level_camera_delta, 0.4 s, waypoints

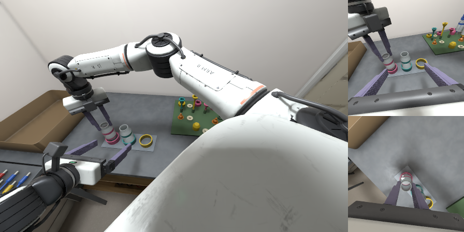R -318 406 341, 0 100 0, 80 0 60, 37. L -240 396 230, 10 57 81, 99 0 -12, 128. Base. Head -47 45. Camera 528, 0 71 70, 100 0 0

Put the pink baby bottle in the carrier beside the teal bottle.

R502522500500500500495 B500500500 E501500
